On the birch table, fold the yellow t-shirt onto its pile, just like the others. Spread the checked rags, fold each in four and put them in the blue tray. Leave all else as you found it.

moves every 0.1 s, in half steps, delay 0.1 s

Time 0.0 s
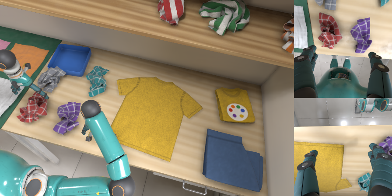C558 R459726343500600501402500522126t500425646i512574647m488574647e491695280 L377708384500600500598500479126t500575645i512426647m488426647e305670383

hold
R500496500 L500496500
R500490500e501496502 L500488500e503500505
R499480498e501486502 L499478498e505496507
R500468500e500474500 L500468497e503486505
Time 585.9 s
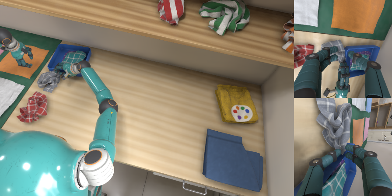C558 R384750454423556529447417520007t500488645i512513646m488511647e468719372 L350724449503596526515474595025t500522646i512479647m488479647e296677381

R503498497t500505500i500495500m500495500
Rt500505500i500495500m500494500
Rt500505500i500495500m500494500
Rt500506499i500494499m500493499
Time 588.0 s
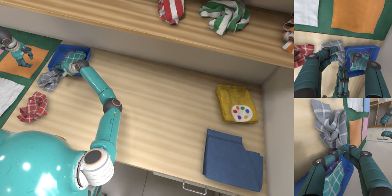C558 R384742451424557531447418522000t500491646i512505647m488507648e474718373 L350724449504596526515474595025t500522646i512479647m488479647e296677381

R499474490499504498500
R500478492499504498500
R500482494
R501490496
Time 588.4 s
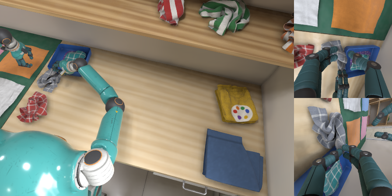C558 R384738449426558533447419524000t500491646i512505647m488507648e476716373 L350724449503596526515474595025t500522646i512479647m488479647e296677381

hold
R500500500
hold
R500498500
R505488496499504498500 L502498499499500498500
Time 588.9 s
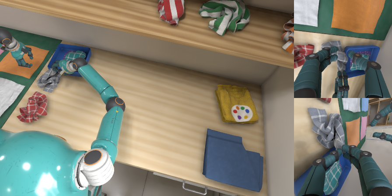C558 R384737448426558533447419524000t500491646i512505647m488507648e476715373 L350724449503596526515474595025t500522646i512479647m488479647e296677381

R511478495499506498500 L506496498501500496500t500501500i500499500m500499500
R517470493500508500500e528482502 L508496498501502496500
R520466490498510501500 L507496496498502494500
R524460488497512499500 L507494496498500494500
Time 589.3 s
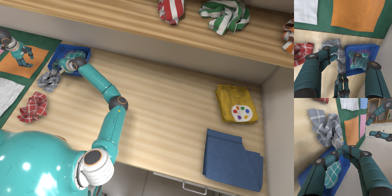C558 R388731447428559537448419527000t500491646i512505647m488507648e482712373 L352723448507596526515474595027t500522646i512479647m488479647e295677380

R527456487499512498500 L509494495500500494500t500501500i500499500
R531452486499514498500 L511494496500502492500
R535452485499516498500 L511494496499502490500m500499500
R539450484499516498500 L511494495497502490500
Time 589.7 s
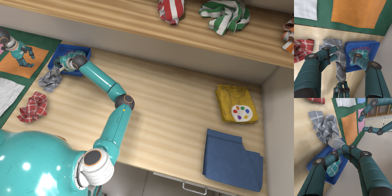C558 R394721444433560545451420533000t500491646i512505647m488507648e490707373 L354722448513596525514473595028t500523646i512478647m488478647e295676380

R543448483497516499500 L513494494498502492500t500501500i500499500
R545448484497518499500 L513492496500502492500
R548450485499520498500 L513492494499502490500m500499500
R552452486499522498500 L513492494499500490500
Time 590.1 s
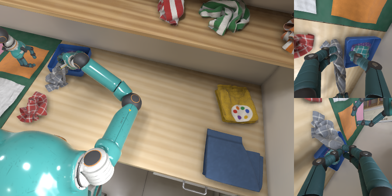C558 R404710440441560553455420540000t500492646i512505647m488507648e498702371 L357720446520595524513473596030t500524646i512477647m488477647e294676379

R553452483497522499500 L513494494499500490500t500501500i500499500
R555454483497522499500e538466486 L513494496499502490500
R556454485499522498500e534464487 L511492495499502490500
R557458487499522498500e533468486 L511492495500502492500e497492497
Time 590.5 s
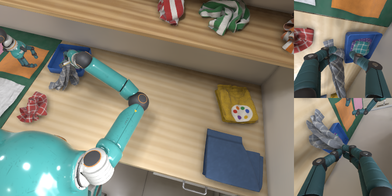C558 R417700437451561562462421548000t500492646i512504646m488506648e506695368 L360719445527594523512473596031t500525646i512476647m488477647e293676378

R556462485499520498500 L513494494498502492500m500499500
R556464485499520498500 L511494496498502492500
R555468487497520499500 L511496496498502492500
R549470489498518501500 L510494497500500492500
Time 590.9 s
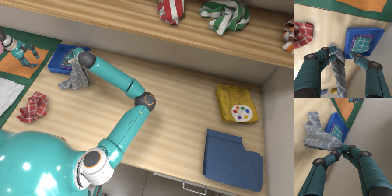C558 R429691434462562569470421554000t500492646i512504646m488507648e512689365 L363717444532592521512474596032t500525646i512476647m488476647e293675378

R545474488500516500500 L507496496500500494500t500501500i500499500
R539480490499514498500 L505496496499500496500
R532484494499512498500 L506496498499502496500
R518492497500508500500
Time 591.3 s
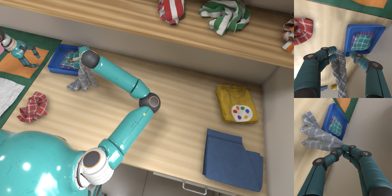C558 R438687432469562572475422557000t500492646i512504646m488507648e516686362 L364716443536591520511474596033t500526646i512475647m488476647e293675377

L502500499499500498500
hold
hold
hold
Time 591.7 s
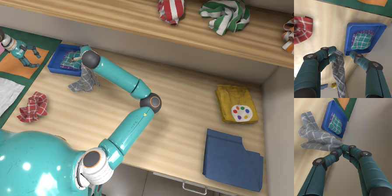C558 R439686432470562573476421557000t500492646i512504646m488507648e516686361 L364716443537591520511474596033t500526646i512475647m488476647e293675377

B493500500
R500498500 B479499499
B464498498
B452497498
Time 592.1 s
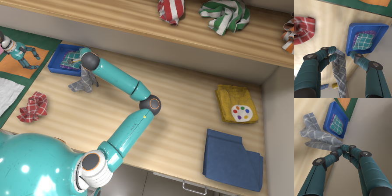C558 R438687425470562573477422558000t500492646i512504646m488507648e515686353 L363717436537591520511475596033t500526646i512475647m488476647e291675370

R500496492 B445497498
B443497498
B446497498
B454498499
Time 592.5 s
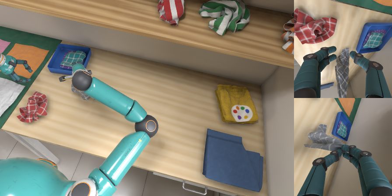C558 R434686399471562573477421557000t500492646i512504646m488507648e511686329 L359716412537591520512474596033t500526646i512475647m488476647e287675346

B465498499
B480499499
hold
hold
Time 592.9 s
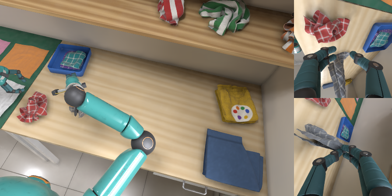C558 R432686389471562573477421557000t500492646i512504646m488507648e509686319 L358716401537591520512474596033t500526646i512475647m488476647e285675337

hold
hold
hold
hold
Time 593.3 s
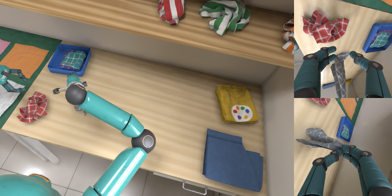C558 R432686390471562573477421557000t500492646i512504646m488507648e509686319 L358716402537591520512474596033t500526646i512475647m488476647e286675337

hold
hold
R504494501500502500500 L506500498498500494500m500499500
R507490502500504500500 L513500496499498490500
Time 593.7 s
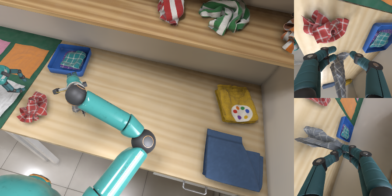C558 R433686390471562573477421558000t500492646i512504646m488507648e509686319 L359716402539590519512474596033t500526646i512475647m488476647e285675337

R509486503500504500500 L519500494498498486500
R511484503500506500500 L523500495496498482500t500501500i500499500m500499500
R515480501500506500500 L525500494496496480500
R516478503500508500500 L529500493497496478500t500502500i500498500m500499500
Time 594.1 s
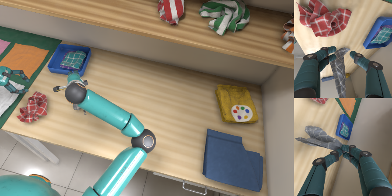C558 R435683391474562574479421558000t500492646i512504646m488507648e509684319 L363716401547586518507475597034t500526646i512475647m488475647e285676336

R516478505500508500500 L531502492496496476500i500499500
R516476505500508500500 L533502491496496474500i500499500m500498500
R518476505500510500500 L535500491495496472500i500499500
R520474504500510500500 L537500490495496470500t500501500i500498500
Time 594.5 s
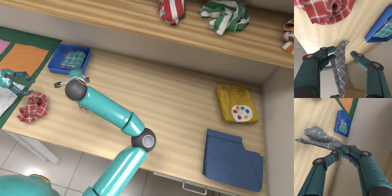C558 R438678392478562576483421559000t500492646i512504646m488507648e509681319 L370716399562577518500478597037t500528646i512474647m488474647e283677335

R521472506500510500500 L537502490495494470500
R521472506500510500500 L538502488494494468500t500502500m500499500
R521472506499508498500t500521485i500485491m500481489 L539502490494496468500
R521472506499508498500 L539502490497496470500i500499500m500498500
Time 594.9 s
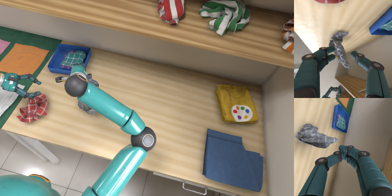C558 R444671393484562577488421561000t500502642i512498643m488498644e508676318 L380716397579559517491484598040t500529646i512472647m488472647e281681333

R521474506500510500500 L539502490497496470500
R520474504500510500500t500502499i500499500m500499499 L539502490495494470500t500501500i500498500
R518474505500508500500i500500501 L537502490495496470500
R516476505500508500500i500499500 L535502491495496472500t500501500m500499500
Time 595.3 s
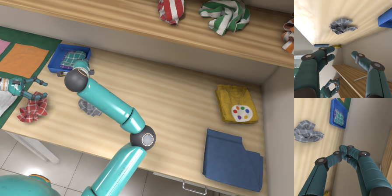C558 R448665394489562578492422561000t500500643i512500645m488500645e508673318 L388716395589541518484490598043t500530646i512471647m488471647e281686334

R516478505502508499500 L533502491496496476500
R516478505502508499500t500501499i500501500m500499499 L532502490497496478500t500501500i500499500m500499500
R516480503500508500500t500498500i500502501m500501500 L529500491495496478500
R511482503500506500500t500496501i500504501m500502500 L525502492496498480500t500501500m500499500
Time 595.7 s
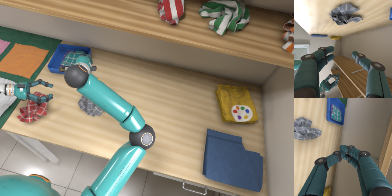C558 R452660394494562579495421561000t500500643i512501645m488501646e507670318 L395716393594526520480497598044t500531646i512470647m488470647e281694334

R509486503500506500500i500504502m500503501 L522502495497498484500
R509488503 L518502496498498488500
R505494503500502500500
R502498499t500496501i500504501 L502500499
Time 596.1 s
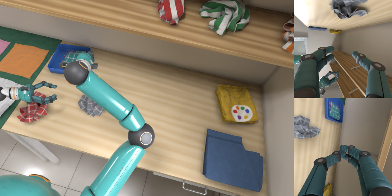C558 R454658395496562579497421562000t500499643i512501645m488502646e506668318 L399716392596518521479500598045t500532646i512469647m488469647e282700335

Rm500503501
R500500500i500505502
Rt500495501
Ri500506502
Rt500495501m500504501
R501500502t500495501
hold
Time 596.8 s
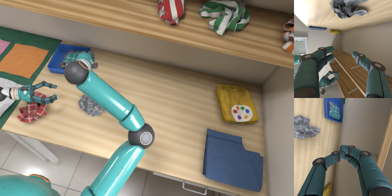C558 R454658395496562579497421562000t500498641i512501644m488502645e506668318 L399716392596518521479500598045t500532646i512469647m488469647e282700335

Ri500507503m500505502
Rt500495502
Rt500494501
R501504497i500508503 L502500499
R506512492502496499500m500505502 L504500501501500502500
R511516488504494501500t500498501i500502500 L505502503500502506500
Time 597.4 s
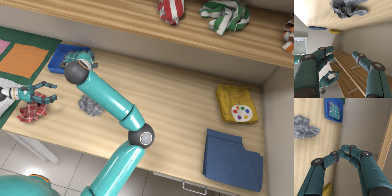C558 R454659395496562579497421561000t500493642i512507647m488505647e508669317 L399716392596518521479500598045t500532646i512469647m488469647e283700335

R515518487506492500500t500497502i500502500m500503500 L506502504501502508500
R515520487506492500500t500494502i500505500m500507500 L506502504501502510500
R514522485506492500500t500494502m500507500e535516472 L506502504499502511500
R517524482506492500500t500494501i500505500m500506500e536520469 L508502506499504511500
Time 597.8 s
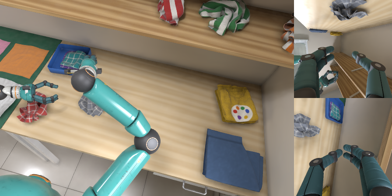C558 R457663392492558581494418558005t500488644i512511647m488510647e514674312 L400716393595524520480498598045t500532646i512469647m488469647e284695338

R519526481506490500500t500497501e534526470 L508504504500504513500
R519528481506490500500t500497501i500503500m500503500e535530466 L509506503500504513500t500499500i500501500m500501500e514470517
R519528479507490502500e536526461 L508502506500502513500e516470516
R520530479507490502500t500498500i500503500m500503500 L509504508500502515500
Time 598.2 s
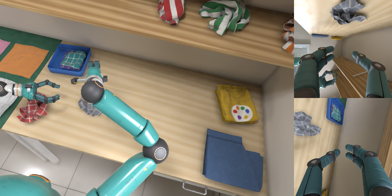C558 R460668388486554583490416553014t500484645i512515647m488515647e522680305 L402717394593533517483497599045t500531646i512470647m488470647e287690341

R520530479509492501500i500502500m500502500 L509506508500504515500
R519532481507492502500t500497500i500503500m500503500 L510506505500504515500
R519530481507492502500t500498501i500501500m500501500 L510506505500504515500
R517530482507492502500t500498501i500502500m500502500 L511506507501504516500i500501500
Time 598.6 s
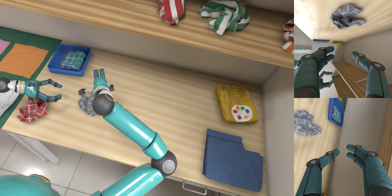C558 R464674384481549585488413548019t500482645i512517647m488517647e528684298 L404719395590541515486495599044t500531646i512470647m488470647e290687343

R515530481507492502500 L513508506501504516500
R513530483508494504500t500498500i500503500m500503500 L511508507499504517500
R512530484506494504500 L511510507499504517500
R508528487503496503500t500497500i500503500m500503500 L513508508501504516500t500499500m500501500
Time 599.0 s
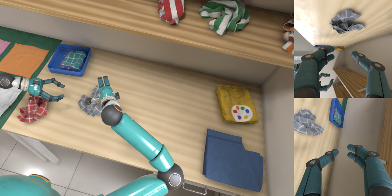C558 R468682380475544586487410542024t500479646i512520647m488520647e535690285 L406721396584553512490493599043t500531646i512471647m488470647e296683348

R503528489504498505500 L513510508501504516500
R501528491504498505500t500498500i500502500m500502500 L511510509499504517500
R503526491502498508500 L513510506499504517500
R503526489501500510500t500498500i500502500m500502500 L513510508500504519500t500499500i500501500m500501500
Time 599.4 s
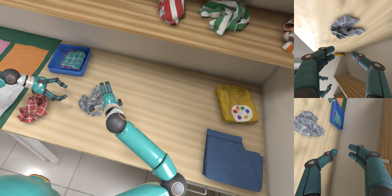C558 R468688378471540587489409539029t500477646i512522647m488522647e537693279 L409723398577563509494492600042t500530646i512471647m488471647e302681352

R501528489501500510500 L513512508502506518500
R501526491501498510500t500498500i500502500m500502500e508506472 L513512508501504516500
R501526491500498513500 L513512508499504517500
R501526489499500515500t500498500i500502500m500502500 L513512506499504517500
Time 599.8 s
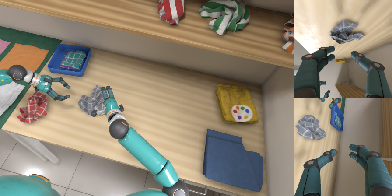C558 R469693376467537587496408538033t500475646i512524647m488524647e538695273 L411726400568573507499491600041t500529646i512472647m488472647e309680356

R501526491497500518500 L513512508499504517500
R501524491497500518500t500498500i500502500m500502500 L513512508501504516500
R503524491498500520500 L513514508501506516500
R501524491496500520500t500498500i500502500m500502500 L513514506499506517500
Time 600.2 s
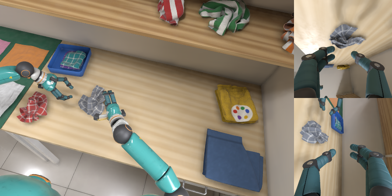C558 R469699374463534586508408540037t500473646i512526647m488526647e539699268 L414729401559581505504491600041t500529646i512472647m488472647e317679360

R501524491495500523500 L513514508500504519500
R502522493493502525500 L513516508500504519500
R502524493493502525500 L513516506501504516500
R500522494492502526500t500499499i500501499m500501499 L511516507500504515500
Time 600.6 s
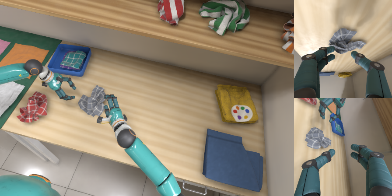C558 R469704372457530585524413543040t500471646i512528647m488528647e539703264 L416732403547588503509492599041t500529646i512472647m488472647e326678362

R500520494492502528500 L511516509499504517500
R502518493491502530500t500498500i500502500m500502500 L513518506499504517500
R503518495491502530500t500499500 L513518506500504515500e542492505
R501516496490504528500t500499500 L511518507500502515500
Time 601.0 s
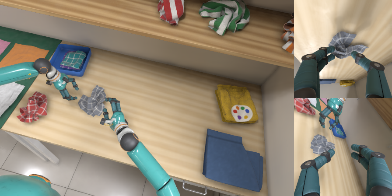C558 R469708370452526584542423548042t500470645i512529647m488529647e539709261 L419736405537593501512494599041t500529646i512472647m488472647e335677364

R501518496489504531500m500501500 L511518507499502515500
R501516496487504531500t500499500i500501500 L511520507499504515500
R501514497487504531500 L511516507500504515500
R501512497487504531500 L510516505500504515500
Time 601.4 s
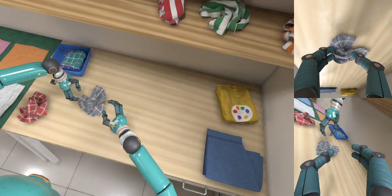C558 R469712370449522583560439552044t500469645i512530647m488530647e537715258 L421740406526597500516496599041t500529646i512472647m488472647e344677365

R501512497486504530500 L510518505500502515500
R501510497488504529500t500499500i500501500m500501500 L508518506500502513500
R499510498488506529500 L508516506500502513500
R499510498488506527500 L508516506499502511500
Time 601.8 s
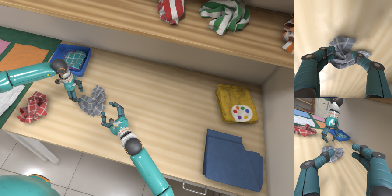C558 R469714369447518583573460555045t500468645i512530647m488530647e535722256 L422744408516599499518498598041t500529646i512472647m488472647e353679365

R501508497487504525500e494518496 L509516503499502511500
R502508499487504525500e496514495 L508516504499502511500
R500506500488504523500 L508514504499502511500
R499504498490504520500 L506510504501502508500
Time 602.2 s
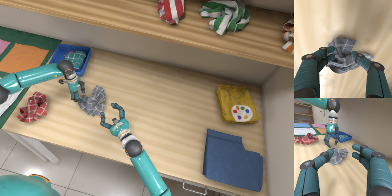C558 R469716369447516583580478555046t500468645i512531647m488531647e534725255 L424747408509600498519500598041t500529646i512472647m488472647e359681364

R499506498490504520500 L505512503501502508500
R500504500491504518500 L505512503501502508500
R501504502492502515500 L505510503501502508500
R500502500493502511500 L503508503
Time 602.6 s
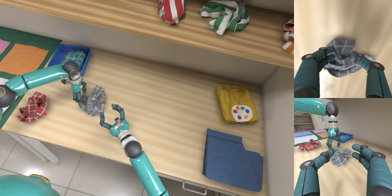C558 R469717369447514584584495554046t500468645i512531647m488531647e532730255 L425750409502600498521501598041t500529646i512472647m488472647e367683363

hold
L500500500500500500500
hold
hold
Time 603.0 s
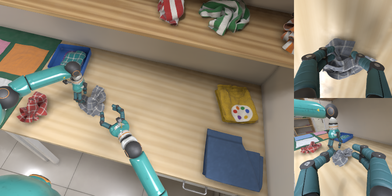C558 R469717369447514584584500553046t500468645i512531647m488531647e532731255 L425750409500600499521501598041t500529646i512472647m488472647e368683362

L500500500
L500502500t500499500i500501500m500501500
L499510498
L501518496
L500526494499500503500
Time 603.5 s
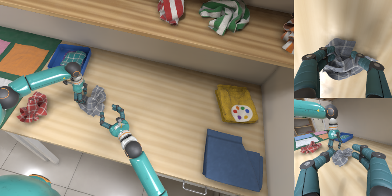C558 R469717369447514584584500553046t500468645i512531647m488531647e532731255 L425752409500600499521501598039t500529646i512472647m488472647e368684363

L500530494t500499500i500501500m500501500
L500528494
L501522496
L499514498
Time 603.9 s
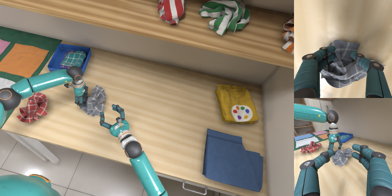C558 R469717369447514584584500553046t500468645i512531647m488531647e532730255 L425758408499600498521502598038t500528646i512473647m488473647e368687362

hold
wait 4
L500502500
L499504498
L499508498
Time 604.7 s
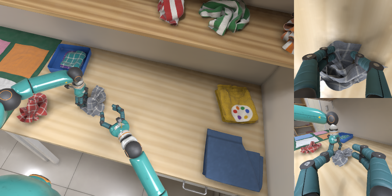C558 R469717369447514584584500553046t500468645i512531647m488531647e532730255 L425759408499600498521502598037t500528646i512473647m488473647e368688363

L500508500
L500508500
hold
L499508498t500501500
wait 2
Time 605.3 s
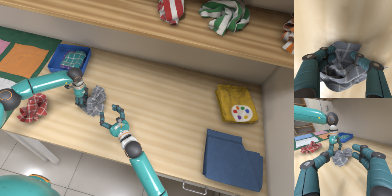C558 R469717368447514584584500553046t500468645i512531647m488531647e532731255 L425760408500600499521501598036t500527645i512473647m488474646e368688363

Lm500501499
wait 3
L499508498500500500500m500499500
L499508498504500499500
L499508498504500499500t500502501
L500506500502502499500
L500506500m500499501
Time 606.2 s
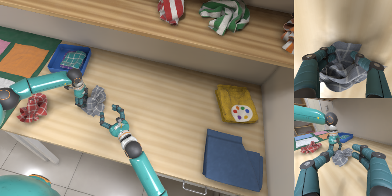C558 R469717368447514584584500554046t500468645i512531647m488531647e532731255 L425760407500600501521499598037t500528645i512474646m488474646e366687363

hold
L500508500
hold
Lt500500499
Lt500500499
hold
Lt500499500i500501500m500501500
Lt500494499i500505499m500504499
Lt500489497i500509498m500508498
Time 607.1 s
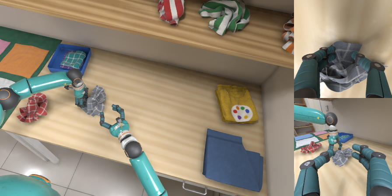C558 R469717368447514584584500554046t500468645i512531647m488531647e532730255 L425760407500600501522499598037t500528645i512474646m488474646e366687363

Lt500487497i500510498m500510498
Lt500489497i500509498m500510498
Lt500494499i500506499m500506499
Lt500509503i500493502m500493502
